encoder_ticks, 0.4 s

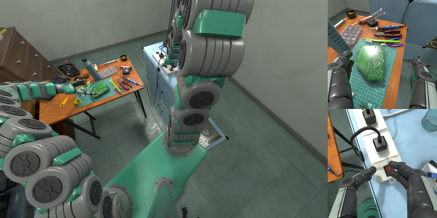R joints 42 4 3 34 -7 0 86, 464 -560 919, 44 -30 -84, -56 -83 0, 27, tips 0 -22 146, 12 21 146, -12 22 147. L joints -23 21 20 12 36 26 -24, 748 -27 870, 0 -81 -59, -100 0 -1, 126, tips 0 75 145, 12 -74 146, -12 -74 147. Camera -3 -46 1474, 36 -35 -87, -70 -71 0
2524,2089,2079,2436,1972,2052,3030,27,0,-22,146,12,21,146,-12,22,147,1782,2283,2275,2188,2456,2345,1775,126,0,75,145,12,-74,146,-12,-74,147

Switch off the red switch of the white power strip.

2562,2061,2098,2432,1956,2086,2998,53,0,-36,146,12,35,146,-12,34,147,1782,2283,2275,2188,2456,2345,1775,126,0,75,145,12,-74,146,-12,-74,146
